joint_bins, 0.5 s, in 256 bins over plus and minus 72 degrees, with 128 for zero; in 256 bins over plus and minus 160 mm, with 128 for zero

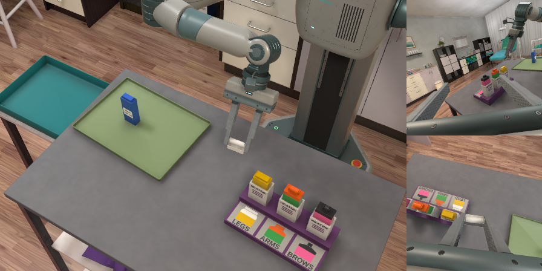R joints 97 26 -86 114 -110 90 82, 635 -52 221, 47 4 -88, 9 -100 1, 46. L joints -3 33 47 123 -77 74 -43, 488 422 248, 75 -65 -7, -66 -74 -12, 128. Torso joints 682. Base. Camera 1344 289 1243, -53 -33 -78, -53 85 -1

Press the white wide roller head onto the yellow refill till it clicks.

125 111 125 115 124 130 140 72 128 128 128 128 128 128 128 255 128 128 128 128
